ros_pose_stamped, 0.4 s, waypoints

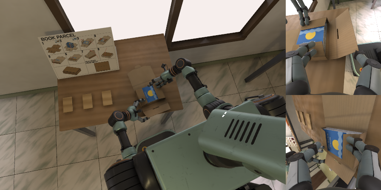R 473 -73 74, 3 71 -71, -2 -71 -71, 65, tips 0 -41 146, 12 41 146, -12 41 146. L 357 40 45, 9 -77 -63, -97 9 -25, 92, tips 0 56 145, 12 -54 146, -12 -53 147. Base. Camera 116 178 1151, 29 -14 -95, -40 -92 2
right_pose: {position: {x: 0.4730, y: -0.0732, z: 0.0742}, orientation: {x: -0.923, y: 0.017, z: -0.011, w: 0.383}}
right_gripper: {position: 0.0652}
right_thumb: {thumb_x: 0.0000, thumb_y: -0.0414, thumb_z: 0.1457}
right_index: {index_x: 0.0115, index_y: 0.0409, index_z: 0.1465}
right_middle: {middle_x: -0.0115, middle_y: 0.0407, middle_z: 0.1465}
left_pose: {position: {x: 0.3568, y: 0.0398, z: 0.0453}, orientation: {x: 0.568, y: -0.701, z: 0.364, w: 0.233}}
left_gripper: {position: 0.0921}
left_thumb: {thumb_x: 0.0000, thumb_y: 0.0557, thumb_z: 0.1453}
left_index: {index_x: 0.0115, index_y: -0.0538, index_z: 0.1463}
left_middle: {middle_x: -0.0115, middle_y: -0.0533, middle_z: 0.1466}
base: {forward: 0.0000, left: 0.0000, turn_left: 0.000}

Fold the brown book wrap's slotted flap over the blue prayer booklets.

right_pose: {position: {x: 0.4706, y: -0.0768, z: 0.0627}, orientation: {x: -0.923, y: 0.017, z: -0.009, w: 0.384}}
right_gripper: {position: 0.0880}
right_thumb: {thumb_x: 0.0000, thumb_y: -0.0411, thumb_z: 0.1456}
right_index: {index_x: 0.0115, index_y: 0.0629, index_z: 0.1454}
right_middle: {middle_x: -0.0115, middle_y: 0.0643, middle_z: 0.1447}
left_pose: {position: {x: 0.3829, y: 0.0346, z: 0.0608}, orientation: {x: 0.632, y: -0.639, z: 0.288, w: 0.330}}
left_gripper: {position: 0.0915}
left_thumb: {thumb_x: 0.0000, thumb_y: 0.0547, thumb_z: 0.1454}
left_index: {index_x: 0.0115, index_y: -0.0541, index_z: 0.1463}
left_middle: {middle_x: -0.0115, middle_y: -0.0542, middle_z: 0.1466}
base: {forward: -0.0001, left: 0.0000, turn_left: 0.000}
